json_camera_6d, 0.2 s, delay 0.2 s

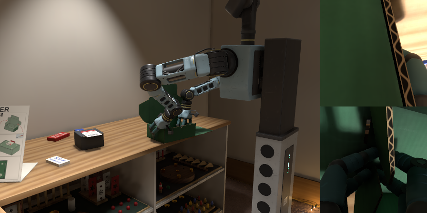R 143 149 1694, -8 99 10, -64 3 -77, 0, tips 18 1 127, 19 15 130, -19 6 126, -19 -11 127. L -34 153 1572, -50 67 56, -75 -1 -66, 5, tips 19 6 130, 19 -15 130, -19 -14 129, -19 7 131. Base. Camera 1230, 0 -98 -18
{"right": {"position": [0.143, 0.149, 1.694], "rotation": [0.765, 0.124, -0.632, -0.640, 0.025, -0.768], "gripper": 0.000, "thumb": [0.018, 0.001, 0.127], "index": [0.019, 0.015, 0.130], "middle": [-0.019, 0.006, 0.126], "ring": [-0.019, -0.011, 0.127]}, "left": {"position": [-0.034, 0.153, 1.572], "rotation": [0.434, 0.745, -0.506, -0.752, -0.009, -0.659], "gripper": 0.005, "thumb": [0.019, 0.006, 0.130], "index": [0.019, -0.015, 0.130], "middle": [-0.019, -0.014, 0.129], "ring": [-0.019, 0.007, 0.131]}, "base": [0.000, 0.000, 0.000]}

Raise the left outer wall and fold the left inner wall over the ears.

{"right": {"position": [0.143, 0.153, 1.694], "rotation": [0.767, 0.119, -0.631, -0.638, 0.025, -0.770], "gripper": 0.000, "thumb": [0.018, 0.007, 0.123], "index": [0.019, 0.004, 0.126], "middle": [-0.019, -0.001, 0.123], "ring": [-0.019, -0.003, 0.124]}, "left": {"position": [-0.034, 0.162, 1.575], "rotation": [0.401, 0.781, -0.478, -0.751, -0.019, -0.660], "gripper": 0.000, "thumb": [0.018, 0.001, 0.127], "index": [0.019, -0.005, 0.127], "middle": [-0.019, -0.008, 0.127], "ring": [-0.019, -0.006, 0.125]}, "base": [0.000, 0.000, 0.000]}
